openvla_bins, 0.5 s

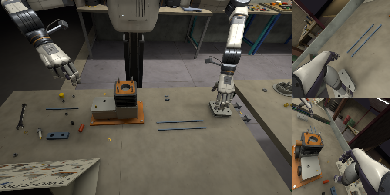R -293 -72 541, 8 77 64, 76 37 -54, 51, tips 15 13 125, 24 80 126, 6 80 126, -10 40 66, -21 40 60. L 369 6 743, -5 67 74, 17 -73 67, 96, tips 15 18 120, 21 -113 121, 4 -113 122, -12 -113 118, -28 -110 99. Base. Camera 626, 5 -69 -72

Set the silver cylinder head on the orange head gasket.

128 128 128 128 128 128 135 128 128 128 128 128 128 128 128 128 128 128 128 128 128 128 169 152 158 130 107 105 255 128 128 128 128 128 128 128 128 128 128 128 128 128 128 128 128 128 128
